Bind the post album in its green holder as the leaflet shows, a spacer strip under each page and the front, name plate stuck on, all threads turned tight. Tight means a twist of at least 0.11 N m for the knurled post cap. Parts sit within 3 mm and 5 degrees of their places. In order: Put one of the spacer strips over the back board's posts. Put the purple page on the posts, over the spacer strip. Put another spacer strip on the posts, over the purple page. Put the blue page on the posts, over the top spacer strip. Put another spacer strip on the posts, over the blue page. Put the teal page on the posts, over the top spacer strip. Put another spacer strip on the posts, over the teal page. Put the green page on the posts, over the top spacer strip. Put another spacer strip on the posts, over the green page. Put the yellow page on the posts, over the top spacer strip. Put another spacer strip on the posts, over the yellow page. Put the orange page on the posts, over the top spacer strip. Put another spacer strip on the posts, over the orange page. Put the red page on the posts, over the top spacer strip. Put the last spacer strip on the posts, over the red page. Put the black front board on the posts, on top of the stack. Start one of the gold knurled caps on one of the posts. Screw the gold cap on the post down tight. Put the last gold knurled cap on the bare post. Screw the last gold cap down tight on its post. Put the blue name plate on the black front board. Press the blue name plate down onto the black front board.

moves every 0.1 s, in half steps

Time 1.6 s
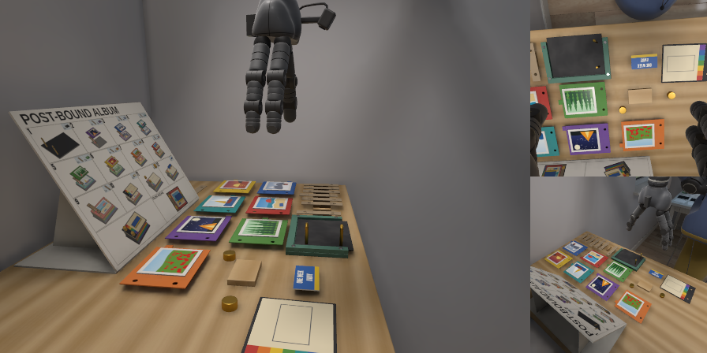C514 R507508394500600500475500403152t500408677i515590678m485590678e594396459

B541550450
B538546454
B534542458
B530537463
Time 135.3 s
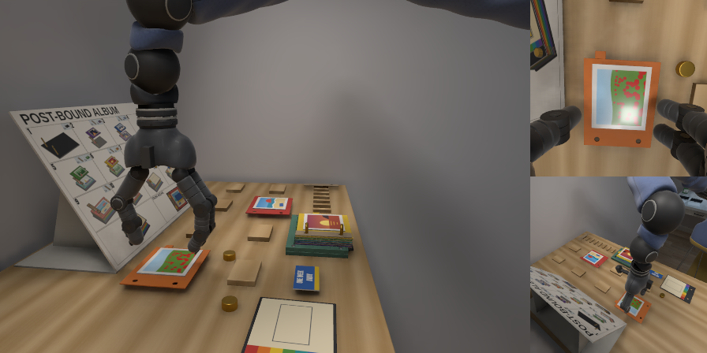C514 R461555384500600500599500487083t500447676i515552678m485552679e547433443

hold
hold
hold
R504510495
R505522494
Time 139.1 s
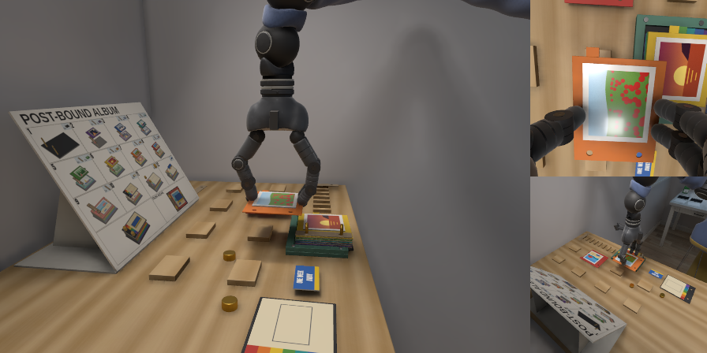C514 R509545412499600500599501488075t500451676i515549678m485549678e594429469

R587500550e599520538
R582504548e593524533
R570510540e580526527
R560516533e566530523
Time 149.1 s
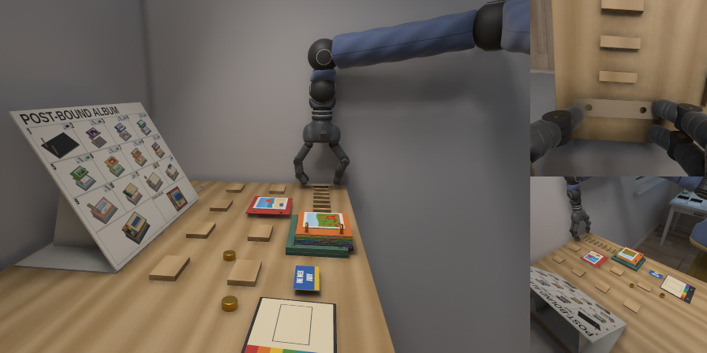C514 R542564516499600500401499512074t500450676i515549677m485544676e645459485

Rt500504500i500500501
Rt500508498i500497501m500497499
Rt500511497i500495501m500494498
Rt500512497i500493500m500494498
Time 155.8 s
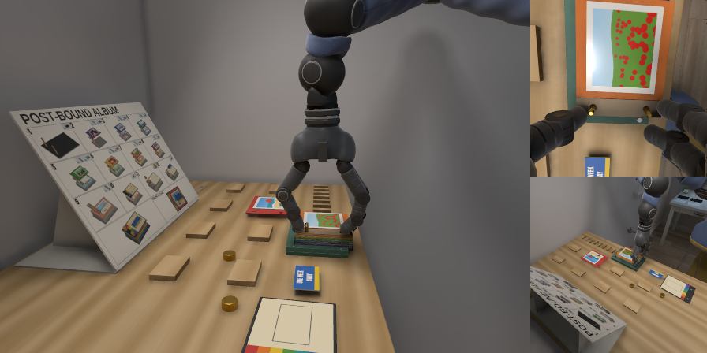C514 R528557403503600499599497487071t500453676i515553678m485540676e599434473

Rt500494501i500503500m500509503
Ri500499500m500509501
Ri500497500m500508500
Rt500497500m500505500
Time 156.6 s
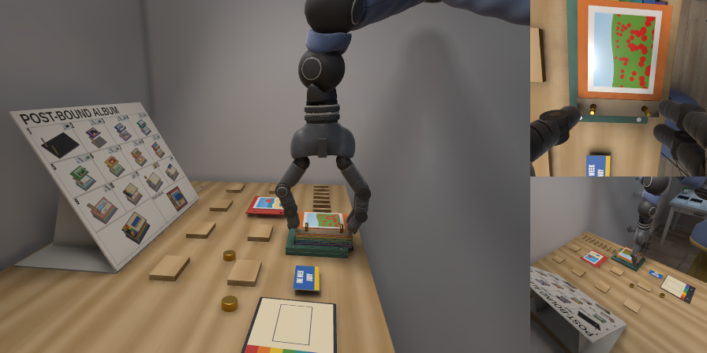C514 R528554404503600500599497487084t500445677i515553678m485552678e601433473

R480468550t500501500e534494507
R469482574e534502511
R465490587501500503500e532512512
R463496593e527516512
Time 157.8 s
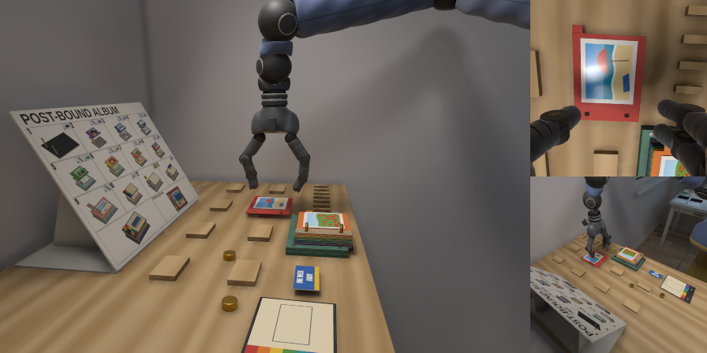C514 R506551458501600499599499487084t500446677i515553678m485552678e609437476

R481522542
R489518524
R497508507
hold
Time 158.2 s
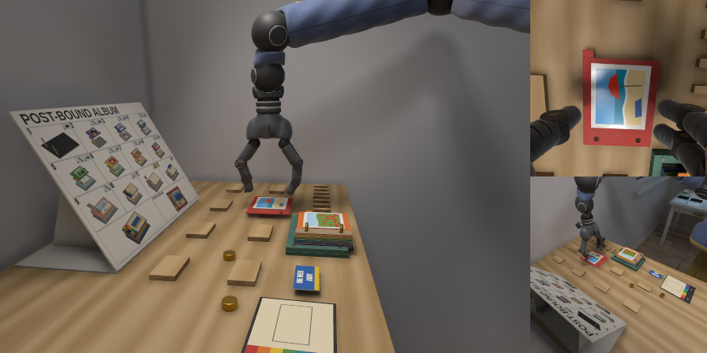C514 R503556465501600499599499487084t500446677i515553678m485552678e607440477

hold
hold
hold
R502510496502498501500
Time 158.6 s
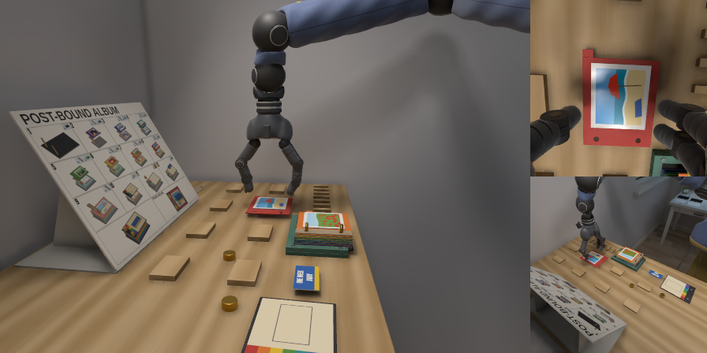C514 R503556464500600500599500487084t500446677i515553678m485552678e607440477

R504522495
R504528495
R503528497
R502522496
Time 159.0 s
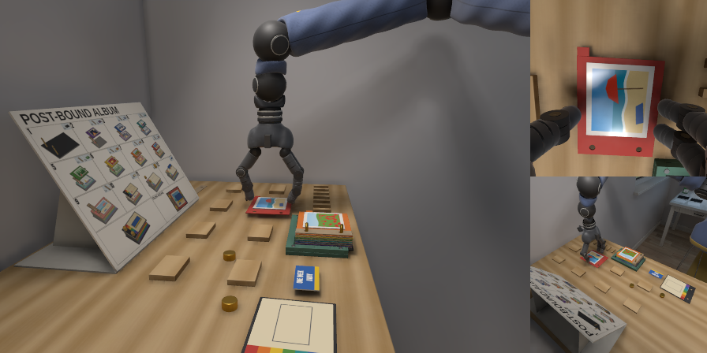C514 R504562464500600500599500488084t500446677i515553678m485552678e607443478

R502516496
hold
R501502498
Rm500501500e500502500
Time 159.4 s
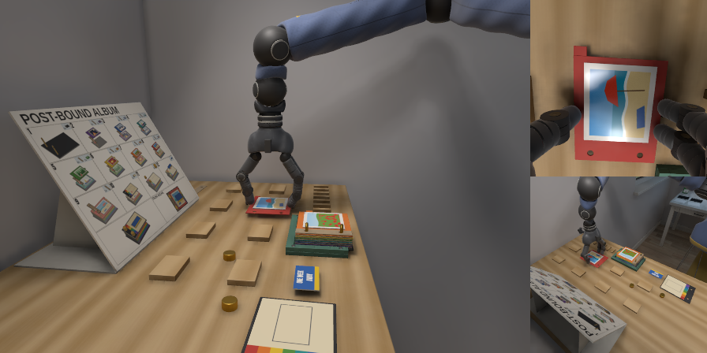C514 R504564464500600500599500488084t500446677i515553678m485552678e606444478

hold
hold
Rt500504500i500496500m500496500
Rt500505500i500495500m500495500
hold
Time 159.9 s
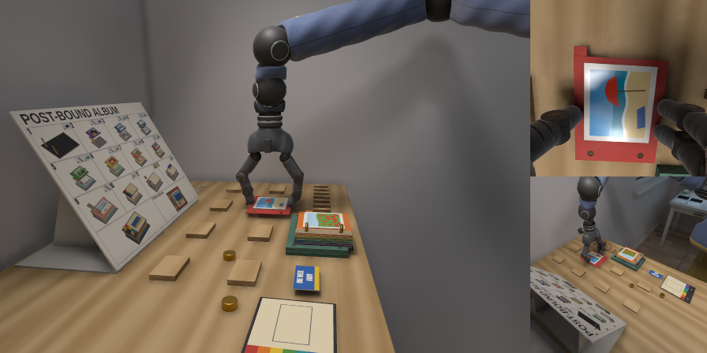C514 R504564464500600500599500488082t500448677i515552678m485552678e606443478

Rt500505499i500495500m500495500
Rt500505497i500495500m500499500
Ri500495499
hold
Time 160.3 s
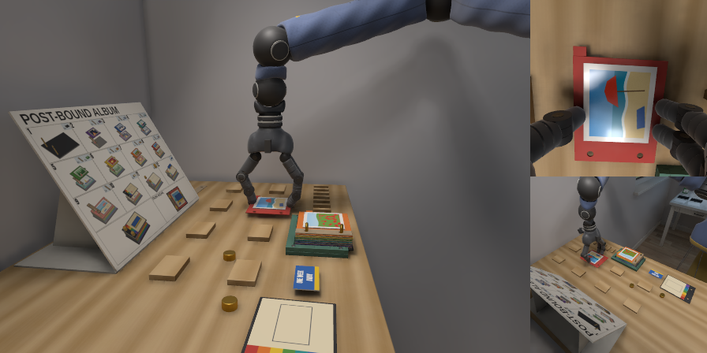C514 R504564464500600500599500488076t500452674i515550678m485550678e606443478

Rt500502500i500499500
Rt500505500i500497500m500497500
Rt500508500i500494500m500494500
R502498496t500510499i500493500m500493500
R502488496
R502476496t500509499
R508460488
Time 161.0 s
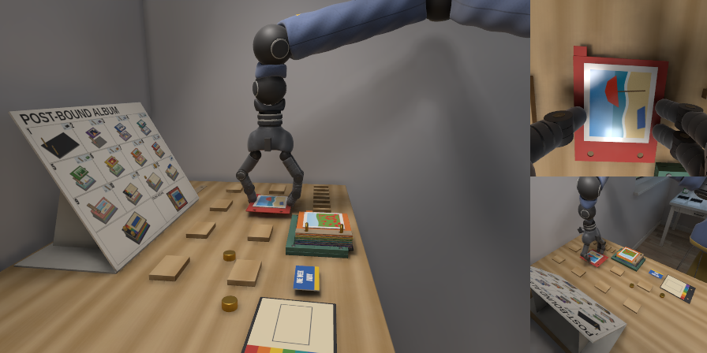C514 R504562464500600500599500488075t500453675i515550678m485550678e607442478

R515454476
R530460457e528486501
R545470435500500500500e533492504
R554478419e535494505
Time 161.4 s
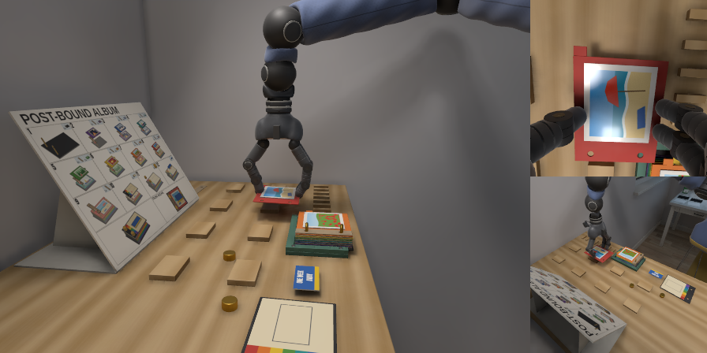C514 R510554456499600501599501488075t500453675i515550678m485550678e613439478

R560486411e533496504
R562488411e529500504
R560490415e526504505
R551490424e521498503
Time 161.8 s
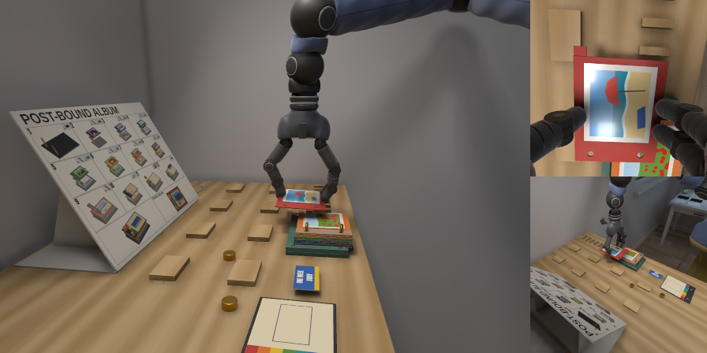C514 R521552440499600501599501488075t500453675i515550678m485550678e619438478

R545490435e515496500
R535492446
R527494459
R515496476
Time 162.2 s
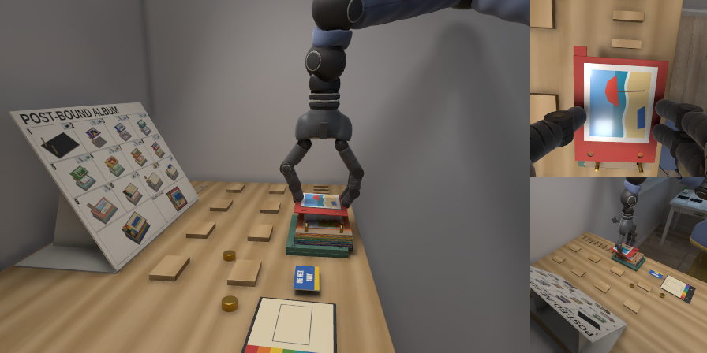C514 R531551426499600501599501488075t500453675i515550678m485551678e621437478

hold
hold
hold
R499498487
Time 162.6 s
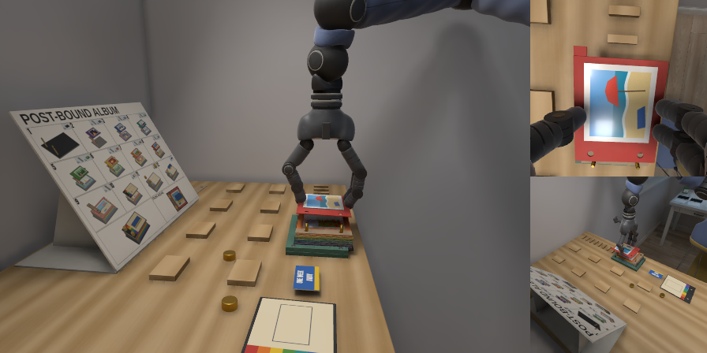C514 R531551426500600500599500488075t500453675i515550678m485551678e621437478

R498498475499500497500
R498498471498498495500
R497500472
R497500477499500497500
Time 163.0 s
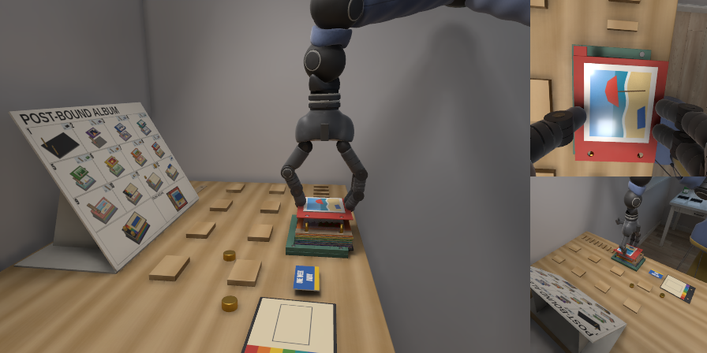C514 R531551420502600499599498488075t500453675i515550678m485551678e616436477

R499500482
R499500488
R501502494
R501504498
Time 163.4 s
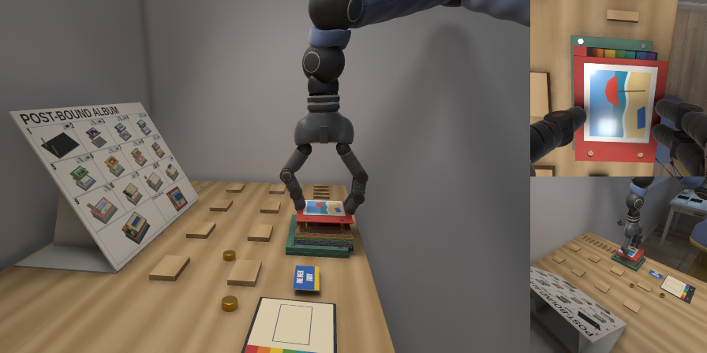C514 R530552418503600499599497488075t500453675i515550678m485551678e614435477

R501506498
R501506498
R502506496e498502499
R502506496
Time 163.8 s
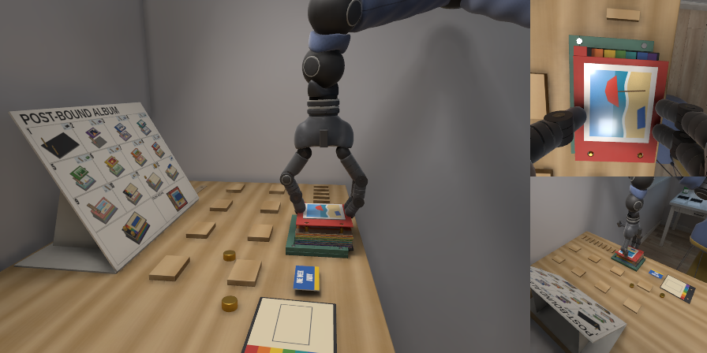C514 R530554418503600499599497488075t500453675i515550678m485551678e613436477

R500506496
R502510496
R501510498
R501506498
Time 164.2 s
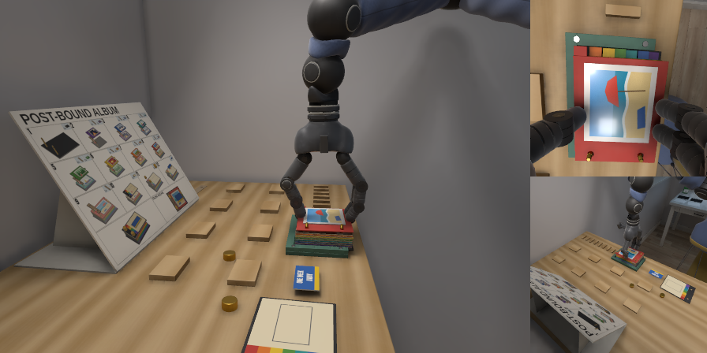C514 R530556418503600499599497488075t500453675i515550678m485551678e613437477

hold
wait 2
Rt500504500i500496500m500496500
Rt500501500i500499500m500501500
Rt500498502i500502500m500502500
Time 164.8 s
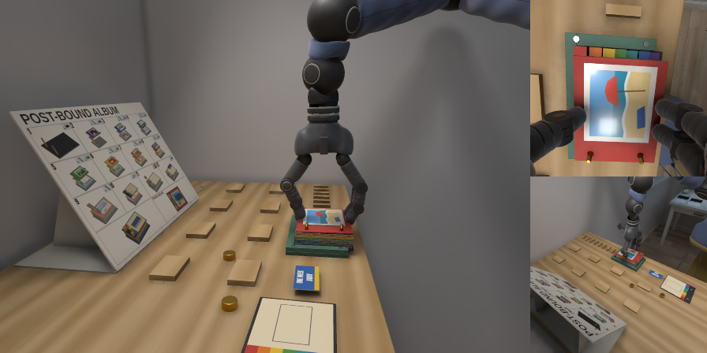C514 R530557418503600499599497488075t500452675i515550678m485550678e613437477

Rt500497502i500504500m500503500
Rt500495501i500505500m500505500
Rt500494500i500502500m500501500
hold
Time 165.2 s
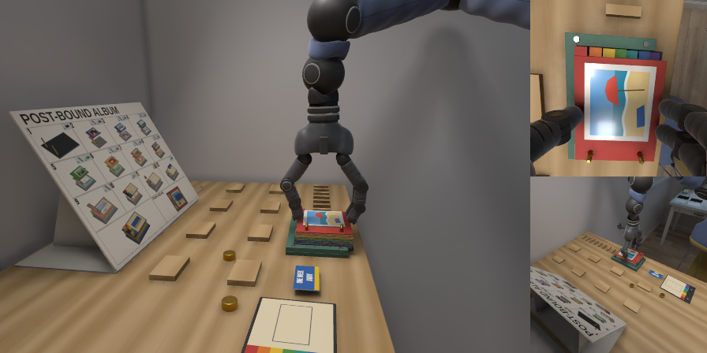C514 R530557418503600499599497488084t500447676i515554678m485554678e613437477

Ri500499500
hold
hold
R493482506t500509497i500492499m500492498
R484468517t500513492i500488493m500488492
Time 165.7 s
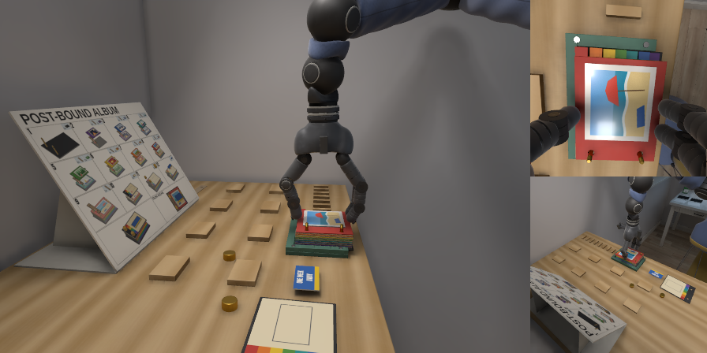C514 R530557418503600499599497488085t500446676i515553678m485553678e613437477

R467472535t500513490i500488491m500488490
R450486552t500512487i500487484m500487485e488498497
R438496566t500511489i500489488m500489489e478498495
R432498573i500489492m500489493
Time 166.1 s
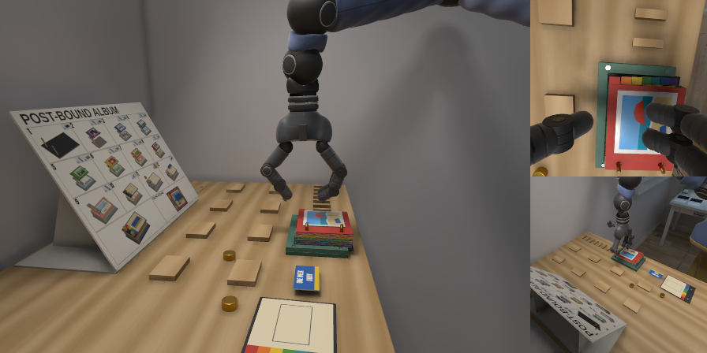C514 R520552430503600499599497488047t500464662i515534663m485534663e611435476

R434500574502502501500i500491497m500492497
R434500574t500502499i500496499m500494499
R433500575t500502500i500496499e464502493
R432500575503502503500t500494504i500499500m500499500e460502491
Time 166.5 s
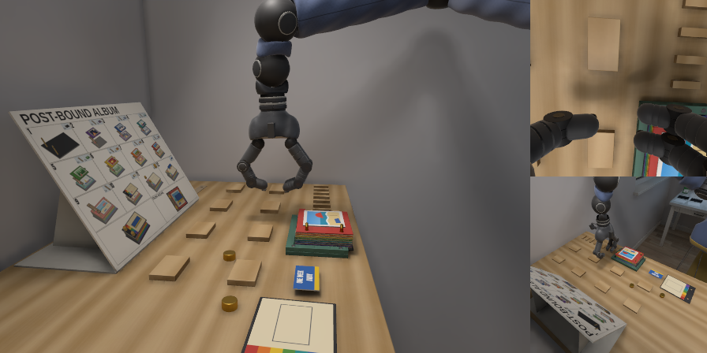C514 R505553446503600498599496487035t500469658i515527660m485526660e603436475

R432500575t500501499i500496499m500497499e458508492
R432500575503502503500t500504499i500499500m500499500e452508490
R431500576503504503500t500505498e447510487
R432500575t500504500m500501500e446508484
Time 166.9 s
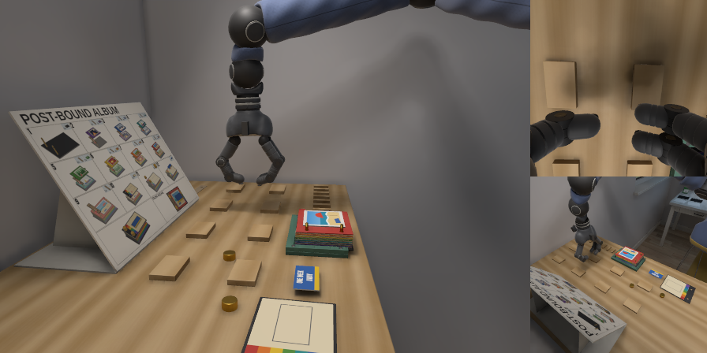C514 R492553461502600498599497486032t500470658i515525660m485525660e593437472

R433500575
R432498573503502503500
R432500575
R432500575
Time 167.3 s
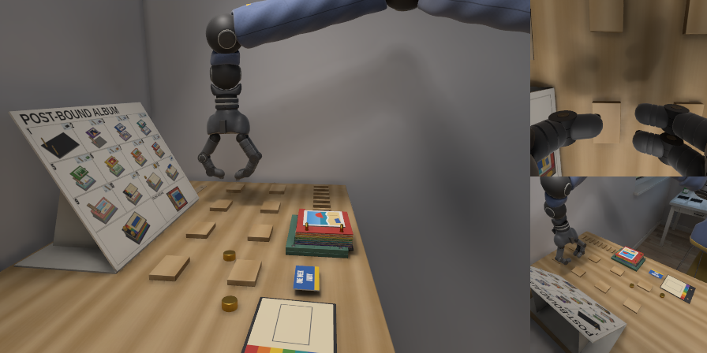C514 R476554479501600498599498484030t500473659i515525660m485525660e580439468

R432500575504502502500
R432500575504504502500
R432502575e407534454
R433508571503502503500
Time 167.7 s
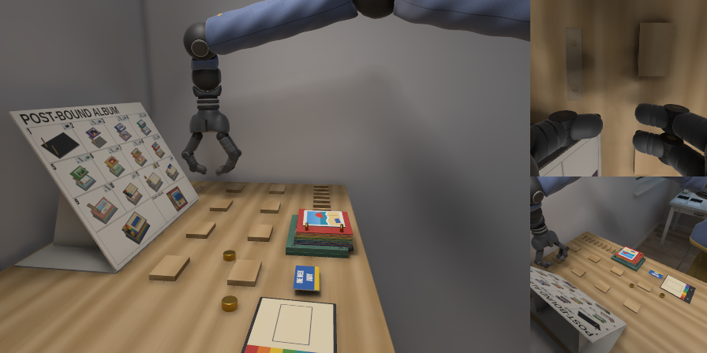C514 R461555496501600498598499482030t500473659i515525660m485525660e562444460

R441516563
R452528553
R467532535
R478530519
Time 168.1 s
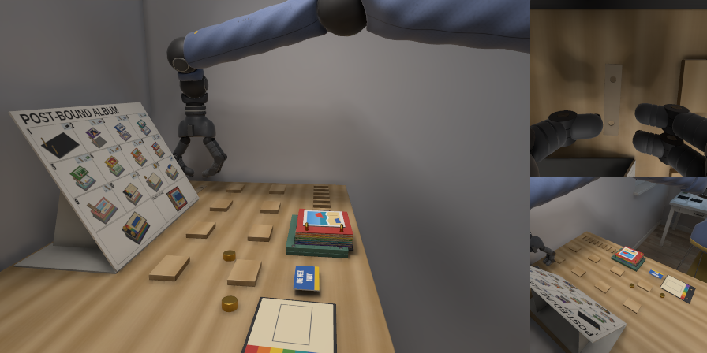C514 R450560508500600498598499482030t500473659i515525660m485525660e545455450

R491516509
R497502501
hold
hold
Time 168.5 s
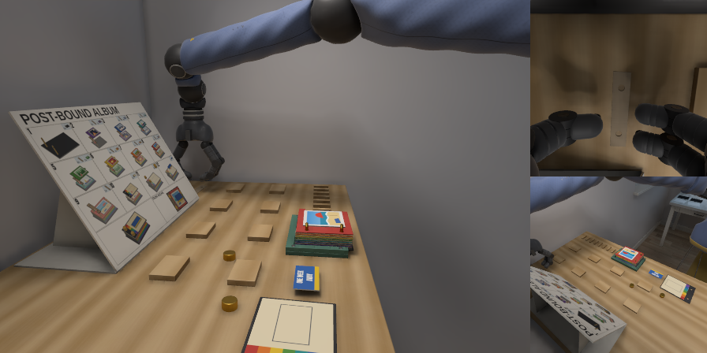C514 R448563510500600499598500482030t500473659i515525660m485525660e542458449

hold
hold
R505512494
R506524492
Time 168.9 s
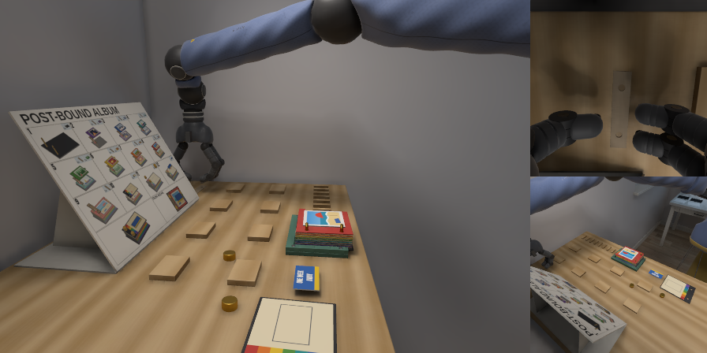C514 R449565509500600499598500482030t500473659i515525660m485525660e542459449

R507530494
R504528495
R503524497502500501500
R502516496
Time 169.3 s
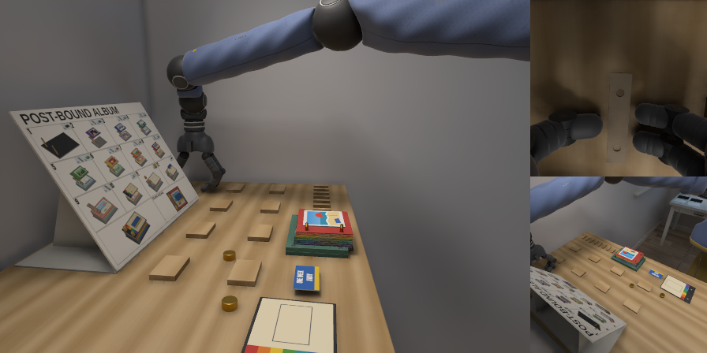C514 R449571509500600500598500482030t500473658i515525660m485525660e543462451

R502506495
R502504495
hold
Ri500501501m500500501
Rt500503501i500497501m500497501
Rt500504501i500496501m500496501
